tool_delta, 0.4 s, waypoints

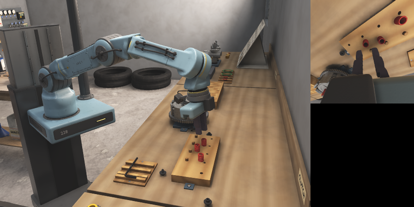R 127 382 793, 13 99 -10, -62 0 -78, 21. Base. Camera 460, -2 35 94, 100 5 0

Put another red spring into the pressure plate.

R502502529500501500500 B500500500
